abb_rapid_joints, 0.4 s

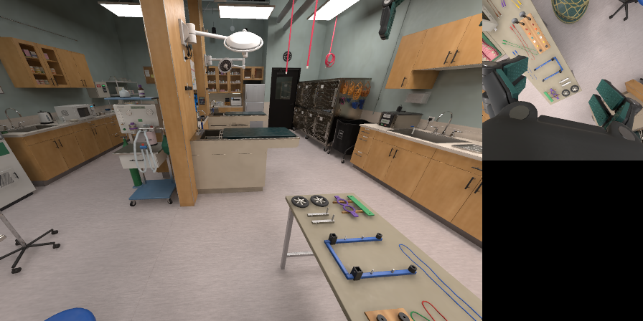R joints 161 5 51 64 -19 -107 43, 595 57 1633, 0 0 -100, 0 100 0, 112. Torso joints 660. Base. Head 43 24. Camera 118 62 1542, 67 62 -41, 68 -73 0
MoveAbsJ [161.2,5.4,51.1,64.2,-18.6,-106.9,43.4], vmax, fine, tool0;
g_MoveTo 111.9;
Set_torso [659.6];
Set_base [0.0,0.0,0.0];
Set_head [42.7,24.3];

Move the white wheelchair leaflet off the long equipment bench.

MoveAbsJ [161.3,5.4,51.1,64.3,-18.6,-106.8,43.4], vmax, fine, tool0;
g_MoveTo 112.0;
Set_base [-0.1,0.0,-14.4];
